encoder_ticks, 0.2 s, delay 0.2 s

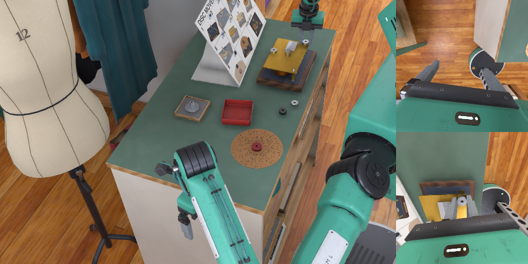R joints 112 71 -115 112 -85 84 -71, 512 -404 90, 0 0 -100, -94 -34 0, 24. L joints -51 84 79 125 104 -115 33, 348 488 224, 0 0 -100, 0 -100 0, 110. Torso joints 609. Base. Camera -75 965 1209, 44 -52 -73, -82 -57 -9
3328,2850,736,3319,1083,3001,1245,24,1471,3002,2950,3472,3231,737,2418,110,609,0,0,2048

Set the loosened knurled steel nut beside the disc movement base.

3317,2854,750,3319,1081,3005,722,0,1471,3002,2949,3472,3231,737,2418,110,609,0,0,2048
